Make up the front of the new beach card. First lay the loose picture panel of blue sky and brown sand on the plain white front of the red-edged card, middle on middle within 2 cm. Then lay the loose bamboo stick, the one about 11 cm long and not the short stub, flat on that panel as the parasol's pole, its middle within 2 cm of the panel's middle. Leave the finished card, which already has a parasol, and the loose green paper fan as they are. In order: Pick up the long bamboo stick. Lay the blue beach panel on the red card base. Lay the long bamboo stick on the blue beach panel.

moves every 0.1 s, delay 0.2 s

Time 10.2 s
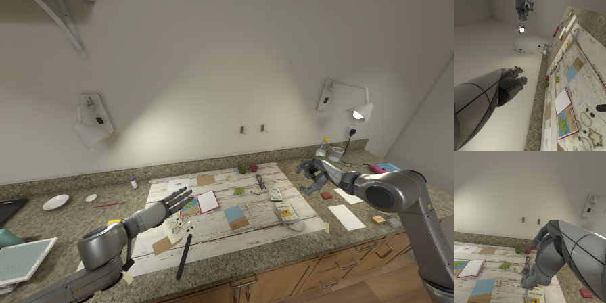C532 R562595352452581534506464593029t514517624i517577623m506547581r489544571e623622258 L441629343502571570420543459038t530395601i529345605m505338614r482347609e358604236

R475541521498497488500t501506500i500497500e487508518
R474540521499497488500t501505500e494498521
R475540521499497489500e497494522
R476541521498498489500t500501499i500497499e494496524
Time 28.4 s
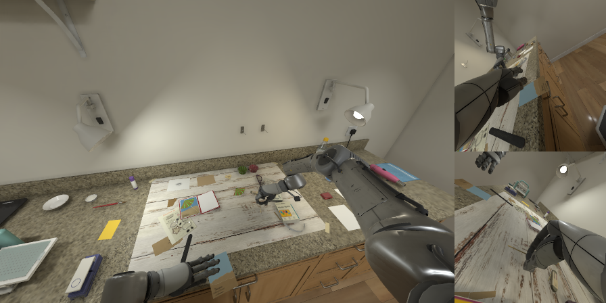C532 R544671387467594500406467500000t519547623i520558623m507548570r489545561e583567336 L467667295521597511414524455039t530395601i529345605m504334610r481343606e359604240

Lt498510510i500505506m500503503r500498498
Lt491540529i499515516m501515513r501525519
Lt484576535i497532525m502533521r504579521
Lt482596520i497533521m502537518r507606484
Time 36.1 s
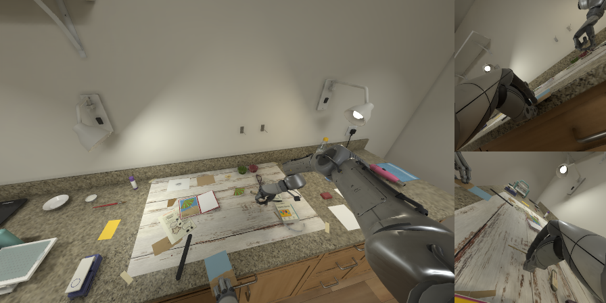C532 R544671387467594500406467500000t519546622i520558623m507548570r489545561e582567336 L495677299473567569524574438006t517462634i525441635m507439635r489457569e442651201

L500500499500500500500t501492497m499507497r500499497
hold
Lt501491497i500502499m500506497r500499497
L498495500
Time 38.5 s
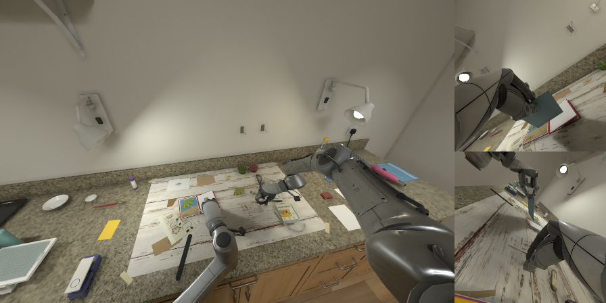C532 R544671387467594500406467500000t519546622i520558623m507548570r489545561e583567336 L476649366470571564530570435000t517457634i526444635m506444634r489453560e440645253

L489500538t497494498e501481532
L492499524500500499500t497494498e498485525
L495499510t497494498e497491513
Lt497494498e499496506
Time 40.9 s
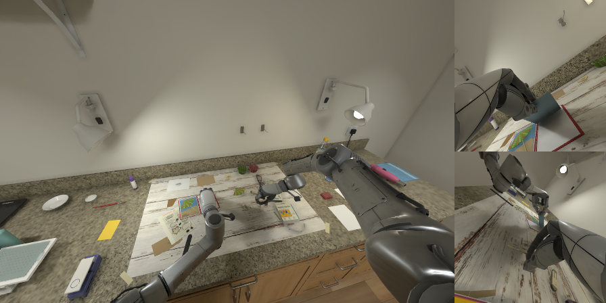C532 R544671386467594500406467500000t519546622i520558623m507548570r489545561e583567336 L472657387477572565523569431000t517458634i526444635m507445635r489453560e434637268

L501507496492500497500t500501500i500499500m500499500
L500509496491500497500t500501499i500499500m500499500
L500511496489500497500t500503499i500497500m500497500
L500512497489500496500t499507499i500493500m500491500r500501503
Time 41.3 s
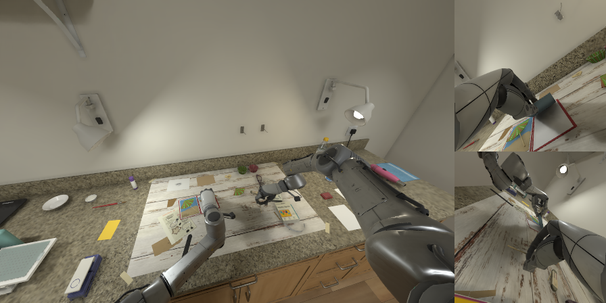C532 R544671386467594500406467500000t519546622i520558623m507548570r489545561e583567336 L473661386480579558526561425000t517460635i526443636m507444635r489453560e436637267

L500513498489500496500t498511499i500490500m500488500r500503506
L499512500490500496500t498510500i500488500m500488500r500503507
L499511501491500497500t498509500i500488500m500489500r500502507e504494509
L498510501492500497500t499507500i500490500m500491500e501493511
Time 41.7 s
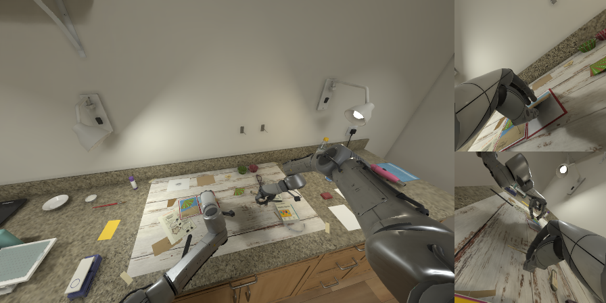C532 R544671386467594500406467500000t519546622i520558623m507548570r489545561e583567336 L473667385485588544529547416019t515469634i525434635m507433635r489456565e438637267

L498508501493499498500t499504500r500500503e499493512
L499504500495500498500t500501500i500498500e498493511
L499501499497500499500e497494508
L500500496e498497504
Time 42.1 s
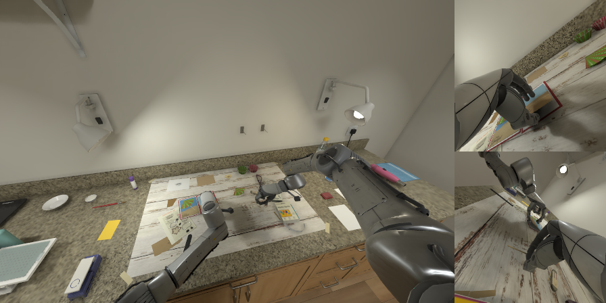C532 R544671386467594500406467500000t519546622i520558623m507548570r489545561e583567336 L473671386488593534531536412038t514477634i525422635m507422635r489457571e439635271

L501499492
L503498489
L503497488
L502498492
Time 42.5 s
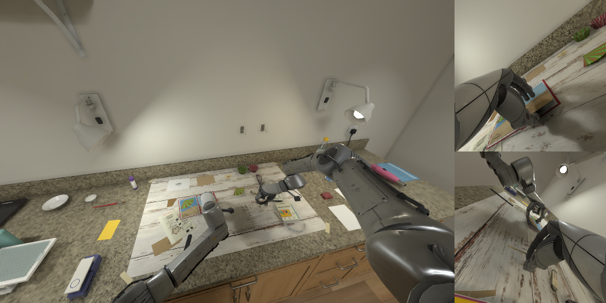C532 R544671386467594500406467500000t519546622i520558623m507548570r489545561e583567335 L474672384488594532531534411037t514476634i525423635m507422635r489457571e438635271

hold
Rt502503499
hold
L500497498
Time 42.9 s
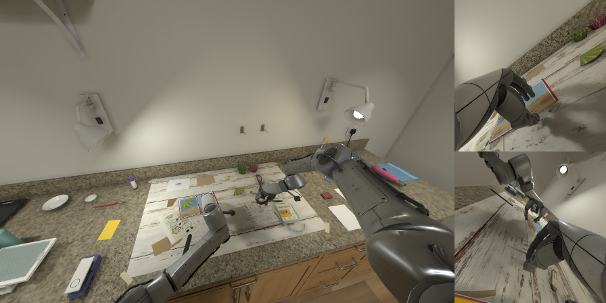C532 R544671386467594500406467500000t519546622i520558623m507548570r489545561e583567336 L474672381488594532531534411037t514476634i525423635m507422635r489457571e438636269

L501491494
L501484488
Rt502503499 L495476479
R497498498t502503499 L487470471e477505489
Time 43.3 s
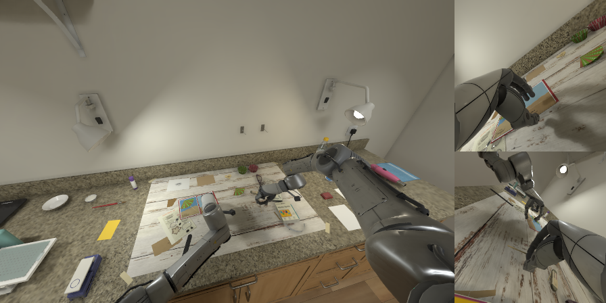C532 R544671386467594499406467500000t519547622i520558623m507548570r489545561e583567335 L475669380489594532531534411037t514476634i525423635m507422635r489457571e438636269

R485497500501500499500t502503499 L478469466500502500500e455500493
R471495502t502503499 L471472463500504500500e445497492
R457493504500500498500t502503499 L465476463499507500500e451501479
R449492505500500498500t502503499 L461478463499511500500e453502470
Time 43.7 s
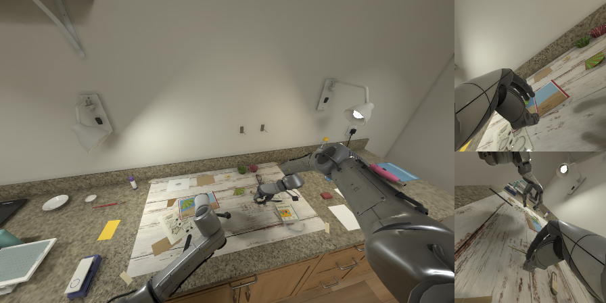C532 R540671387467595500405467500000t519547622i520558623m507548570r489545561e581566336 L468657368489594533529535411037t514476634i525423635m507422635r489457571e426638264

R446492505500500498500t502503499 L459480464500515500500e445496467
R446492505501500498500t502503499 L457482465500517501500
R445491505501500498500t502503499 L457482466500518500500
R446493505501501498500t502503499 L458483467500518500500
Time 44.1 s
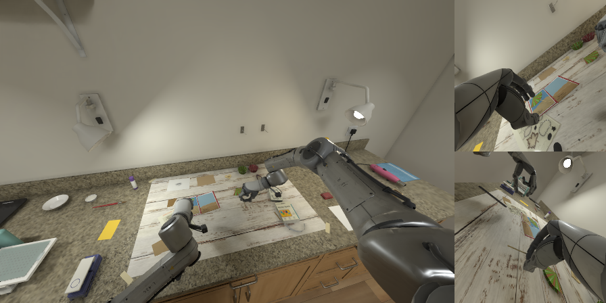C532 R520669390470595499405470500000t519547622i520558623m507548570r489545561e571563339 L453649353495594535513535407037t514476634i525423635m507422635r489457571e405639252

R447494506501501498500t502503499 L464485472500516500500e441468468
R449497505500500498500t502503499 L472488478500513500500e453469476
R452500505500500498500t502503499 L485493487500507499500e474480486
R455504505501500498500t502503499 L495496496e491492496
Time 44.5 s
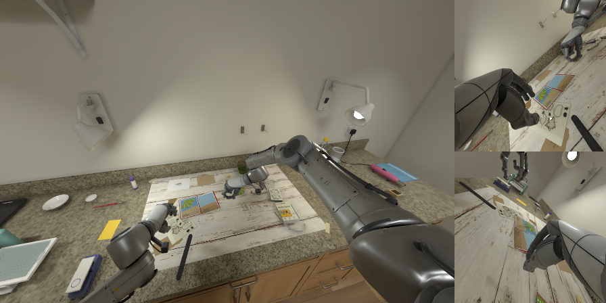C532 R497666393473596500404473500000t519547622i520558623m507548570r489545561e557562342 L438642341503594535490535407037t514476634i525423635m507422635r489457571e380629237

R458507505501500497500t502503499 Le498498502
R462510504501501497500t502503499
R468509503501501498500t502503499
R476507501501500499500t502503499 L501499498
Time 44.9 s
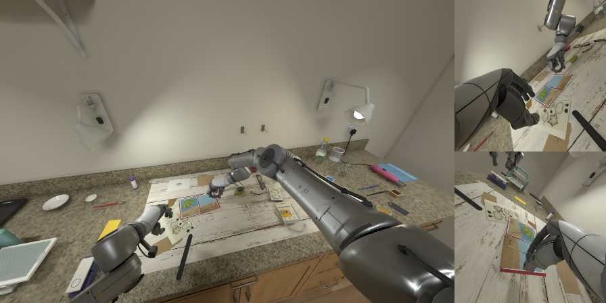C532 R478669395477597499403477500000t519547622i520558623m507548570r489545561e538568339 L436641339505593535487536407037t514476634i525423635m507422635r489457571e373624233

R488505499t502503499
Rt502503499
Rt502503499
R503498498t502503499
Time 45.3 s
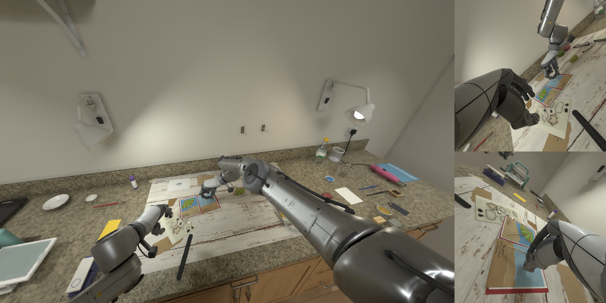C532 R469672397479598499402479500000t519547622i520558623m507548570r489545561e527578334 L436641339506593535487536407037t514476634i525423635m507422635r489457571e373624233

Rt502503499
Rt502503499
Rt502503499
Rt502503499
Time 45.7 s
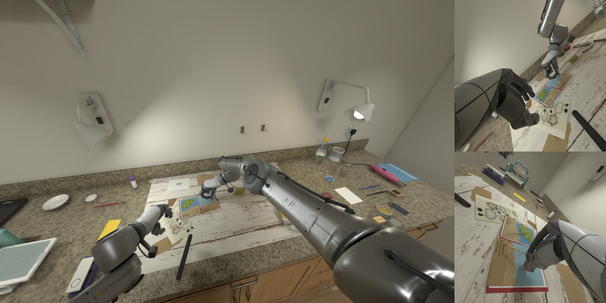C532 R469672397479598500402479500000t519547622i520558623m507548570r489545561e527578334 L436641339505593535487535407037t514476634i525423635m507422635r489457571e373624233

Rt502503499 L502499500
Rt502503499
Rt502503499
Rt502503499
Rt502503499
